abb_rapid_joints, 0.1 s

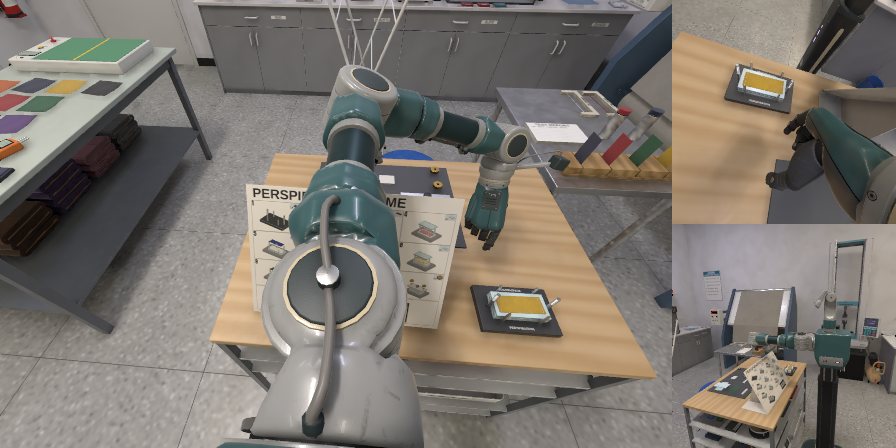R joints 83 88 116 80 63 73 -48, -284 -534 102, -29 -22 -93, 28 91 -30, 46, tips 15 5 124, 15 88 126, 6 43 74, -10 40 66, -22 39 59. Torso joints 726. Base. Head -86 50. Camera 54 -83 642, 5 -64 -77, -100 -7 0
MoveAbsJ [83.3,88.4,116.0,80.2,63.5,73.1,-48.3], vmax, fine, tool0;
g_MoveTo 46.1;
Set_thumb [14.8,4.7,124.3];
Set_index [15.0,88.1,125.6];
Set_middle [6.4,43.5,74.0];
Set_ring [-10.0,40.4,66.2];
Set_little [-21.7,38.9,59.4];
Set_torso [725.6];
Set_base [0.0,0.0,0.0];
Set_head [-85.8,50.1];

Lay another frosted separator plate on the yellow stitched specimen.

MoveAbsJ [82.8,85.0,115.7,79.3,71.1,75.7,-40.9], vmax, fine, tool0;
g_MoveTo 45.6;
Set_thumb [14.7,4.8,124.3];
Set_index [15.0,88.3,125.6];
Set_middle [6.4,43.7,73.7];
Set_ring [-10.0,40.5,66.4];
Set_little [-21.5,38.9,59.5];
Set_torso [724.0];
Set_base [-0.1,0.1,0.0];
Set_head [-85.7,50.1];
